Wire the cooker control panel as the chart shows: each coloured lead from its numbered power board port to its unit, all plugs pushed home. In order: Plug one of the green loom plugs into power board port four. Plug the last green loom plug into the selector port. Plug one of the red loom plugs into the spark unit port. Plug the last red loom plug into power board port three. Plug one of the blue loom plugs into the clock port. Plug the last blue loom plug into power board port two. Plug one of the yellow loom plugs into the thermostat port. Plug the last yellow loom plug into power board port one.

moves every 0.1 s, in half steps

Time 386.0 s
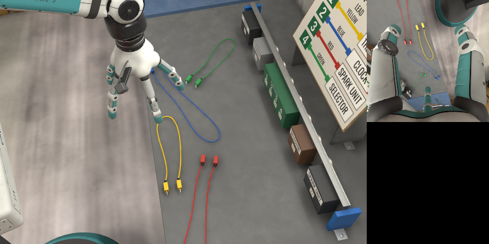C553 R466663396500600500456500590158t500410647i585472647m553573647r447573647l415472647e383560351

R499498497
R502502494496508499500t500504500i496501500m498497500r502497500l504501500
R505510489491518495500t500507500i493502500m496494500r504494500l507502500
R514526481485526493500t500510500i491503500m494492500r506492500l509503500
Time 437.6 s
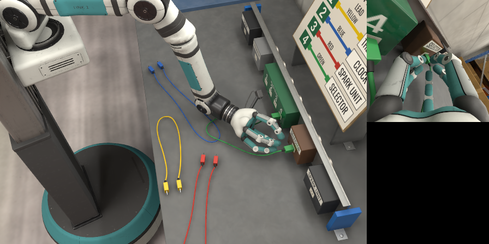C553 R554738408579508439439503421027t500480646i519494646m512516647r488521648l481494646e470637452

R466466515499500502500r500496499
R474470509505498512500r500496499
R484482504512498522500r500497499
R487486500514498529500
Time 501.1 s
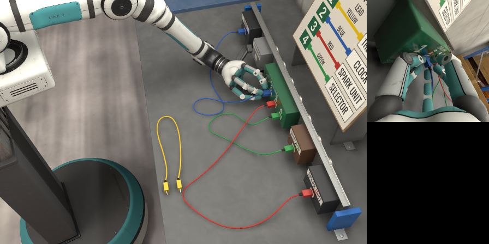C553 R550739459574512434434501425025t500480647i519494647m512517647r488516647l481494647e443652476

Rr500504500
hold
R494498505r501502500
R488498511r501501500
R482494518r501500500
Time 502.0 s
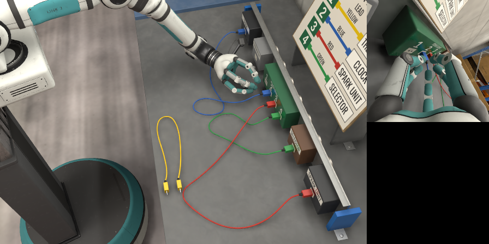C553 R543735465574513434434501425025t500480647i519494647m512517647r488518647l481494647e442644481

R459468490516520511500r500499500
R450474472521524513500
R440478457523526513500
R432482440523526513500
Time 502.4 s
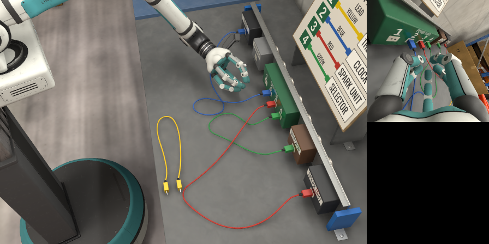C553 R532730459562528427423505437025t500480647i519494647m512517647r488517647l481494647e440628480

R428488428524526511500
R428492420522524509500
R430496419521522508500
R431498417521522508500
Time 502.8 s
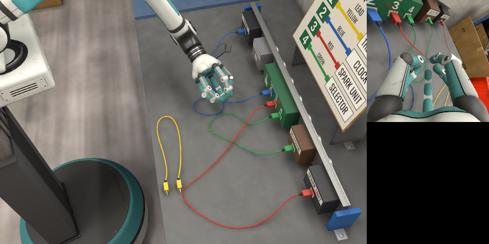C553 R516728443547544423413508452025t500480647i519494647m512517647r488517647l481494647e438613473

R431502417521522506500
R431504417520522504500
R433506417520520504500
R435508416522520504500
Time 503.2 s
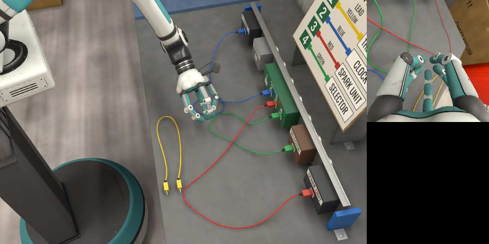C553 R501730426533557425406511467025t500480647i519494647m512517647r488517647l481494647e436602462

R436510414522522504500
R438512415522522502500
R439514417523522501500
R445516425523524499500
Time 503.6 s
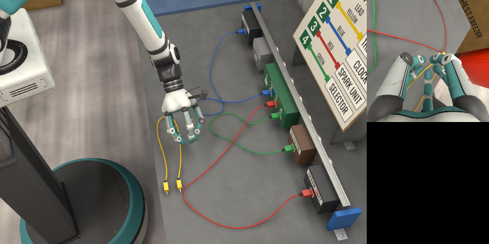C553 R487733408521570432402514485025t500480647i519494647m512517647r488517647l481494647e434595448

R455518434523524499500
R469518451521520498500
R477518466519518499500
R485514479515514498500
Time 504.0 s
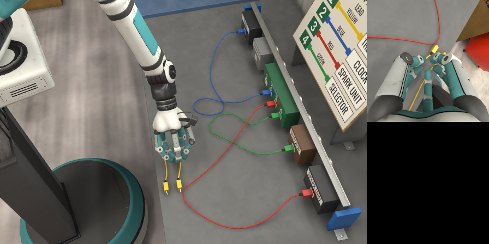C553 R479738397511580442401516503025t500480647i519494647m512517647r488517647l481494647e432594437

R493510488511510497500
R496506493507508498500
R497502497504504499500
R498500499
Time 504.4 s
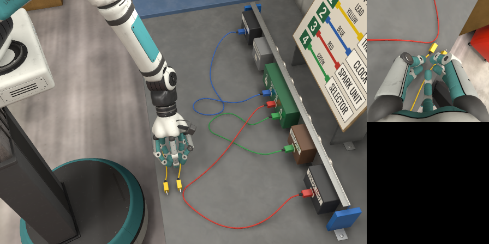C553 R478740395509584446402517510025t500480647i519494647m512517647r488517647l481494647e432594434

hold
hold
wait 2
R502504467500502500500
R506512437
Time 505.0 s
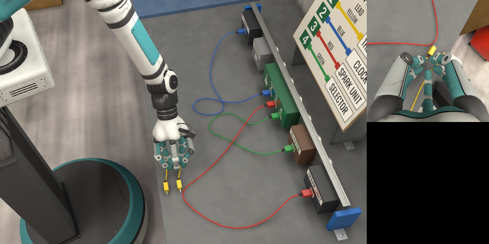C553 R479741390509584446402517510025t500480647i519494647m512517647r488517647l481494647e432595432

R505522441500502500500
R504528466
R501528484
R500522494
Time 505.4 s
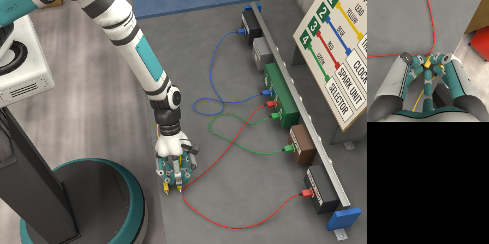C553 R480747383508584446402516511025t500480647i519494647m512517647r488517647l481494647e435600426

R497512497
R497506497t500502500i498501500m499499500r501498500l502501500
R499506498t500506500i495502500m497496500r503495500l505502500
R498508499r503495500
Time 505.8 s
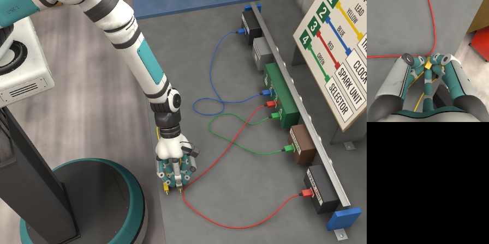C553 R480748383508584446402517511019t500483647i518495647m511515647r490514647l484495647e436602426

R498508501t500506500i499500500m497496500r500499500l499500500
R498508499t500506500i499500499m497495500l499500500
Rt500506500m497496500
Rt500500499l499500500
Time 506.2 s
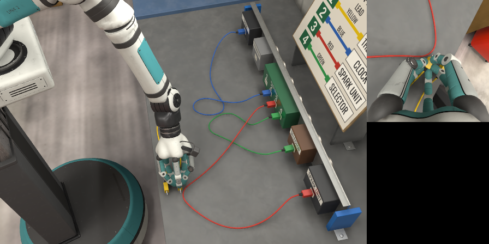C553 R480749383509583445402517511013t500488648i519495647m508512648r491515647l484495646e436603426

Rt500504497i493501497m497496497r502494498l504502498
Rt500507495i489502495m495493494r504491496l507503496
hold
R498502499
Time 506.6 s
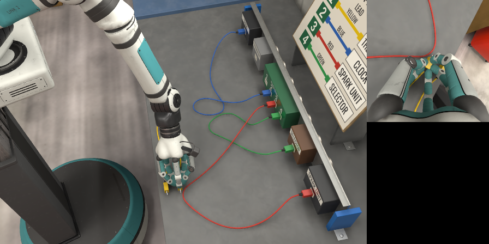C553 R480749383509583445402517511012t500487647i519495647m508511646r492513646l485495646e436603426

R498496499
R498486499i489503495m495493495l507503496
R498474499t500508496i490503495m495492495r505491495l508503496
R496466499i493502497r504492496l507503497
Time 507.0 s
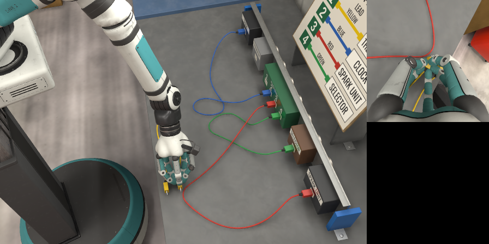C553 R480745383508584446402517511012t500487647i514495645m507511646r492513646l486495645e435600426

R496464501t500507496m495493495
R498470501
R500478500r504492495
R498486499
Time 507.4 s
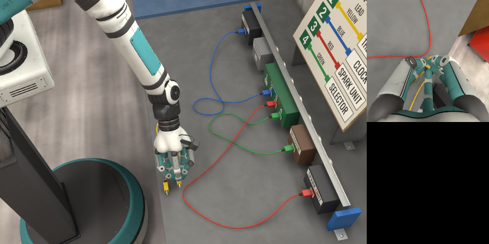C553 R480740383508584446402517511012t500487647i513496645m507511646r492513646l486495646e432596427

R498492499
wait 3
R498498501
hold
R498498501
hold
hold
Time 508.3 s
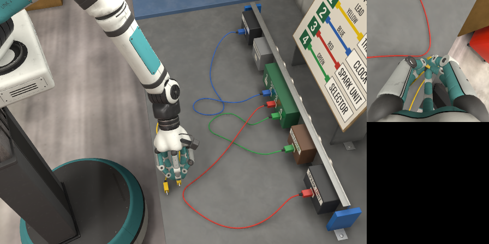C553 R480739383508584446402517511012t500487647i513496645m507511646r492513646l486495646e431595427

R500484506511498493500
R502470513523496486500
R507466525528492483500
R514468538528490483500
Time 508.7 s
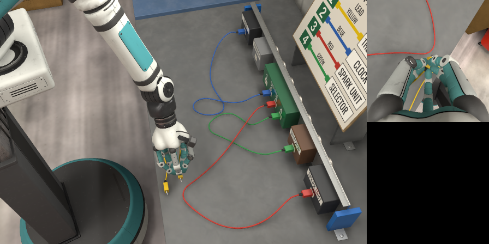C553 R481735386517589458403523510012t500487647i513496645m507511646r492513646l486495646e426588425

R522470552528486483500
R527474562529482481500t500509495i493502496m494491494r505491494l508504495
R531480572526480483500t500510495i492503496m494490494r506490494l510504495
R533482579526480483500i492503495m493490493r506489493l510504494
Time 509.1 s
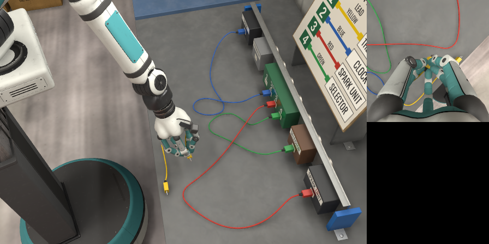C553 R488729400532592479406534505011t500487647i513496645m507511646r492513646l486495646e420582427

R535484584526478483500
R537488586524478484500
R538492589524478484500
R541492592524476484500
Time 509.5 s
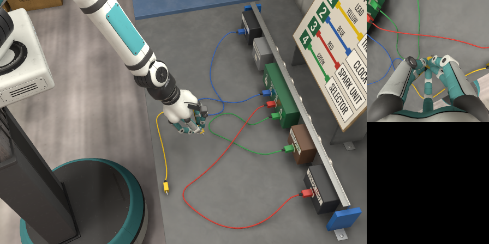C553 R497727419545589502411545497011t500488647i512496644m507511646r492513646l486495646e420582430

R542494590524476484500
R542498590522476484500
R542498590522476484500
R542500590521478485500
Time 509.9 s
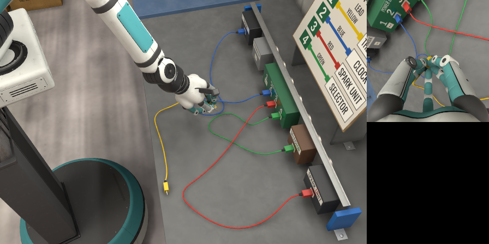C553 R507726440552582524418556490011t500488647i512496644m507511646r492513646l486495646e425586433

R544502588522478484500
R544506590524478484500
R544508590524478484500
R544510588522478482500
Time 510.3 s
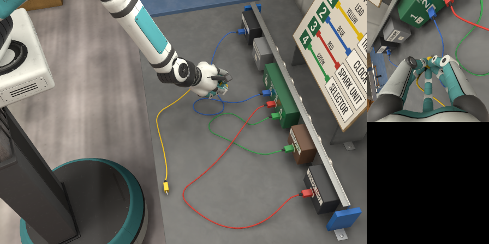C553 R517726460555570545427567487011t500488647i512496644m507511646r492513646l486495646e432594437

R543512586523478480500
R542514582525478480500
R542518577525480480500
R541522573523482478500
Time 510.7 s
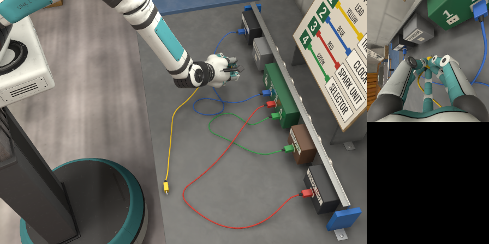C553 R527729479555552565439578489011t500488647i512496644m507511646r492513646l486495646e441608440

R537524565524484476500
R535524556524484476500
R532526547524486476500
R526528537521488477500
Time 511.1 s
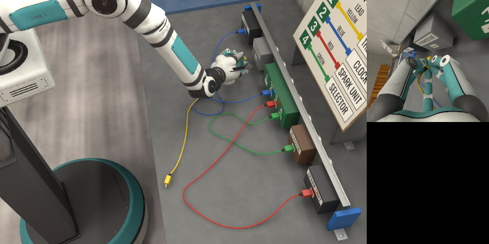C553 R535733492554530579454589497011t500488647i512496644m507511646r492513646l486495646e448628443

R518526524519490479500
R512522514516494482500
R508518507513496485500
R505512504510496488500t500507496i496501499m495493496r504492496l506503497
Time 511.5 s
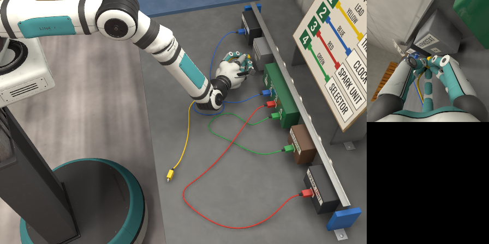C553 R539738496552514584467594505011t500488647i512496644m507511646r492513646l486495646e450644443

R501508502507498492500
hold
R498500499l506503496
hold
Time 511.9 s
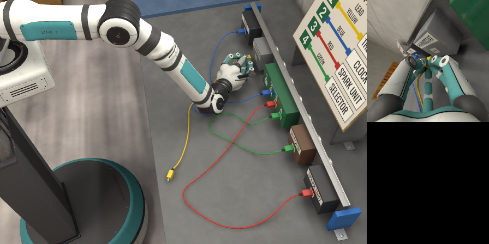C553 R539739496552509585470595508011t500488647i511496644m507511647r492513646l486495646e450649443

R498500499
hold
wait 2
R504496499498504501500
R509494498493506502500
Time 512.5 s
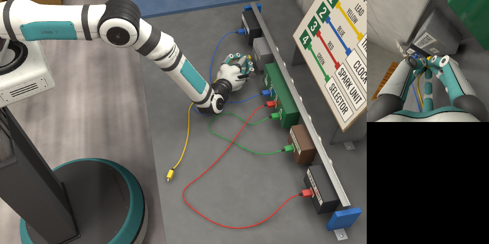C553 R540739496553510584470595508011t500488647i511496644m507511647r492513646l487495645e450648443

R508494500494504500500
R506496500
R506498500
R506498500
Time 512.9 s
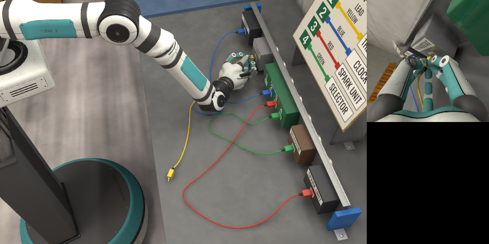C553 R542739496554513583470595505011t500488647i511496644m507511647r492513646l487495645e450647444

R506498502
R510498501i497501498m496493495l506503497
R514498502
R516498501500502500500
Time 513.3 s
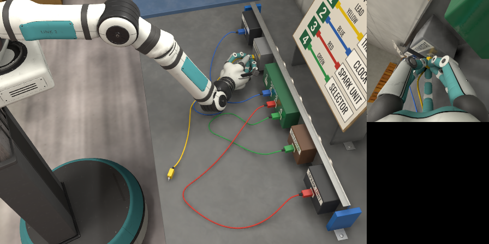C553 R543739497554512584470595505011t500488647i511497644m507512647r492513647l486495645e450649444

R519498499t500506497i498500499
R519500499r504492496
R515498498
hold
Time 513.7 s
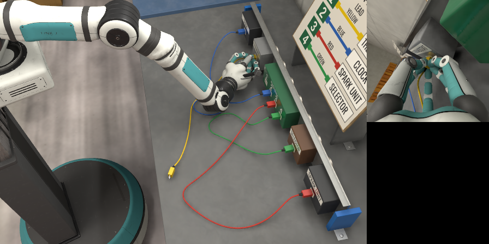C553 R545739497553512584469595506012t500488647i511497643m507512646r492514647l485495646e450651444

R506498500
R504496499
R504496499
R504496499
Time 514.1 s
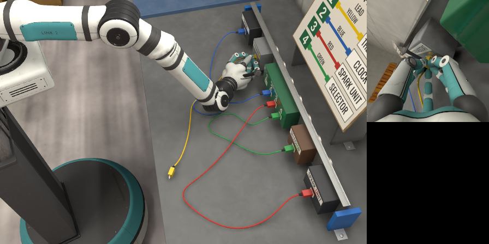C553 R545739497554512583469595506011t500488647i511497643m507511646r492513647l485495645e450650444

hold
hold
R500496500
R496496499
R496496499t500507497i497501499m495492496r504491495l507503497
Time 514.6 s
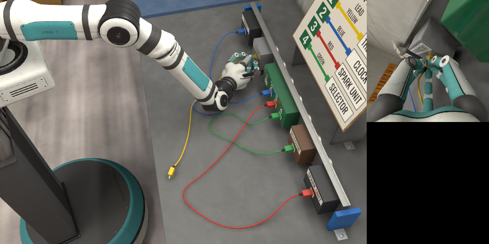C553 R544739497554512583470595506011t500488647i511497644m508511646r493513647l486494645e450649444

Rt500507496m495492495r504491495l507503496
R496496499t500504497i499500499m497495496r502494496l504503497
R497496497t500497499i504498502m501500499r498499499l499501500
Rt500493500i508497503m504504500r496503500l495499501
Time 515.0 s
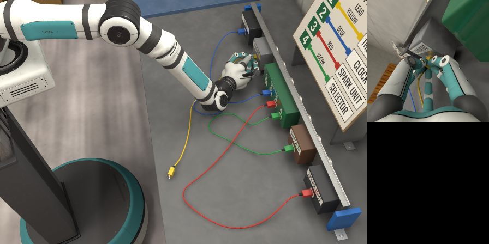C553 R544739496555512583470595506013t500487646i512496644m508512646r492514646l486494645e450649444

R495496496t500492500m504505500r495503500l494499501
Rl494499501
Rr496502501l497500501
hold
Rr500500501
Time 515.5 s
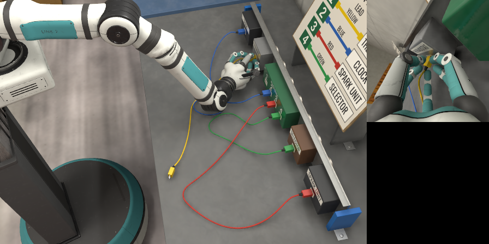C553 R544739496555512583470595506026t500480646i519494647m512516646r487517647l480494647e450648444

Rr501499500l501500500
R499498498
R497498491
R493498483
R488494478
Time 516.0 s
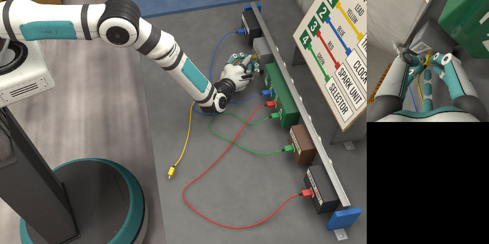C553 R543739494555513583470595506025t500480646i519494647m512516646r488516647l481494647e450648443

R485488475
R476474474
R470464474499500502500
R474468482498504512500
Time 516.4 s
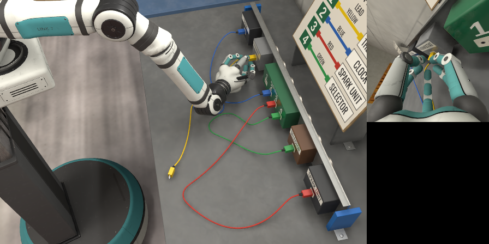C553 R538734488555514582468595506025t500480646i519494647m512516646r488516647l481494647e450640439

R481478488496510526500
R483484489495514532500
R482484484495516532500
R479486481495518532500
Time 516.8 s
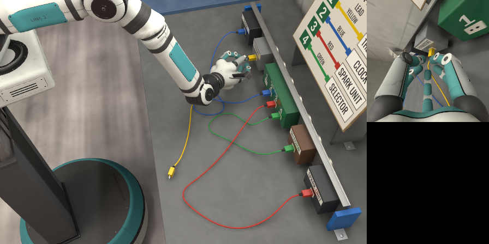C553 R535731485559530575448585508025t500479646i519494647m512516646r488516647l481494647e447626440

R477486479495518532500
R476488476495520532500
R475488472495522532500
R472490469493522529500
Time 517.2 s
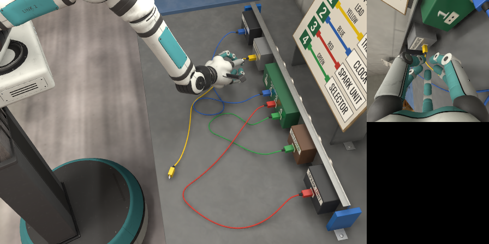C553 R530729479561546564431571515025t500479646i519494647m512516646r488516647l481494647e443612440

R470490466494522527500
R471490464496524528500
R470492462494526527500
R468494461494526525500
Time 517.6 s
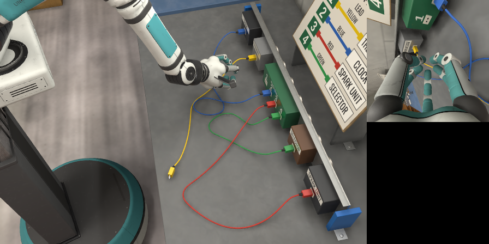C553 R523728470561561551422556526025t500479646i519494647m512516646r488516647l481494647e438601440

R466494459494528525500
R467494457494528525500
R465496456495528524500
R466498454494530521500
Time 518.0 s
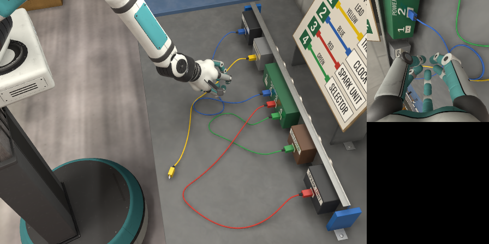C553 R516728460558573536420543542025t500479646i519494647m512516646r488516647l481494647e432593440

R464498452494530521500
R464498452494530521500
R466498452494532519500
R466500454494532519500
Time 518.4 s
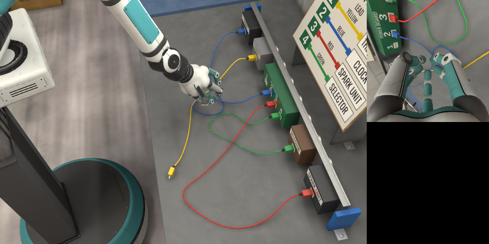C553 R508729450553583519426533559025t500479646i519494647m512516646r488516647l481494647e427587440

R466502452494532519500
R464502452492532519500
R466502452493532517500
R466502454493534517500
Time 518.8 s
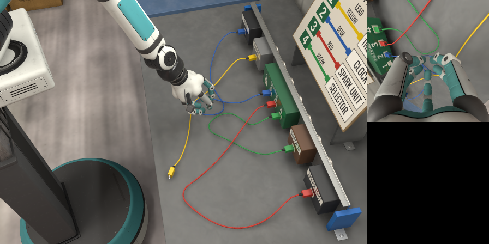C553 R501730439544590504438527574025t500479646i519494647m512516646r488516647l481494647e424584439

R466504454491534516500
R468506455492534514500
R470506455492534514500
R471506456490534514500
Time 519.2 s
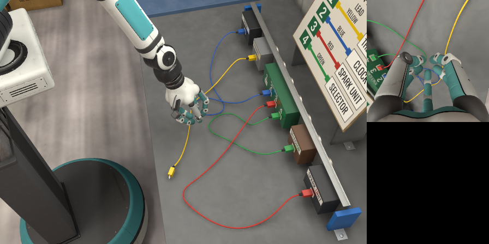C553 R494731428532594488457526586025t500479646i519494647m512516646r488516647l481494647e423583439

R471506456490534512500
R471506458490534512500
R472508460488534511500
R475508463486534511500
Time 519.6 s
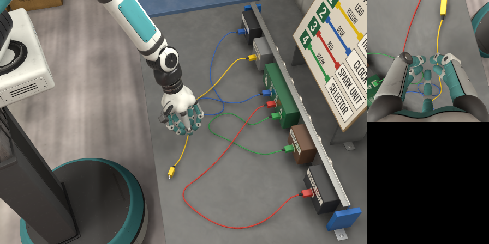C553 R488733419519595474477530593025t500479646i519494647m512517646r488516647l481494647e425585439

R477508464486534511500
R477510466486534511500
R480510469487532509500
R481510471485532508500
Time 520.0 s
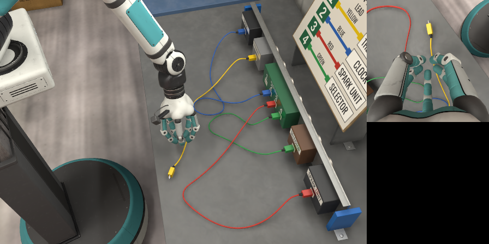C553 R483735411505592462498539592025t500479646i519494647m512516646r488516647l481494647e428589439

R485510475483534507500
R487512480483532507500
R488512484483528507500
R491510489484526506500
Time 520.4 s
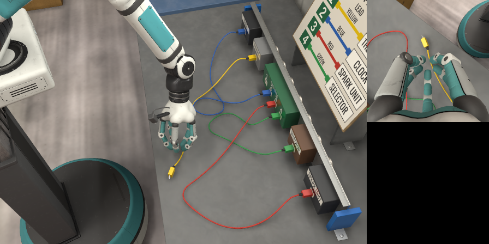C553 R480738407489587451517550585025t500479646i519494647m512517646r488516647l481494647e434595440

R494508492487522502500
R495506494489516501500
R497504495491510502500
R499504498493506502500
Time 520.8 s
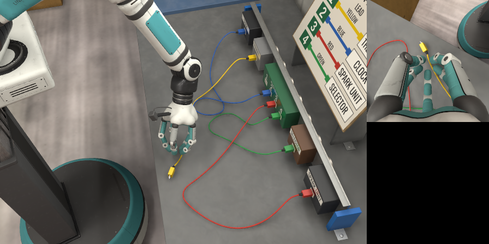C553 R479739405482582446525557578025t500479646i519494647m512516646r488516647l481494647e437600441

R500500500498504499500
R498500501500502500500
hold
hold
R498498499
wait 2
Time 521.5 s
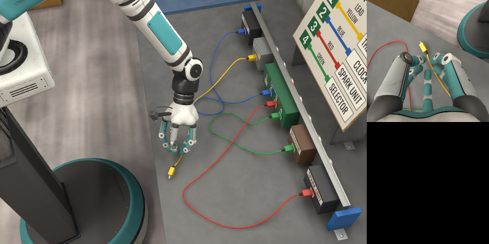C553 R479740406481582446526557578025t500479646i519494647m512516646r488516647l481494647e438601441

R485504466
R475510438498500499500
R477520443
R489528467
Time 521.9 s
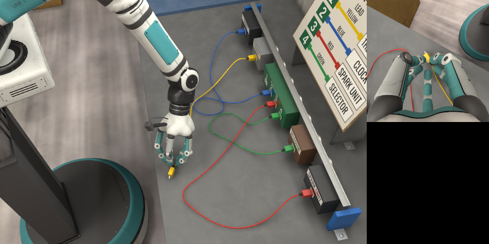C553 R476742396481582445526558577025t500480646i519494647m512517646r488516647l481494647e438602436

R494528484
R496522493
R497514497
R497508497t500501500i498501500m499499500r502498500l502501500
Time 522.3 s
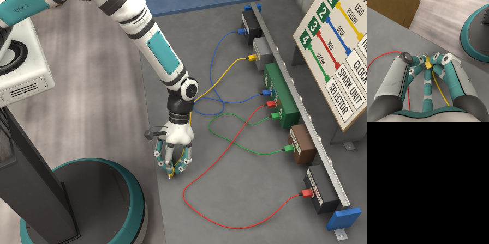C553 R475748394482582445526558577025t500480646i519494647m512517646r488516647l481494647e440606434

R496506499t500505500i495502500m497497500r504495500l505502500
R498508499
Rt500505500i494502500m498497501r504496500l505502500
Rt500501500i494502500m501503501r500502500l505502500
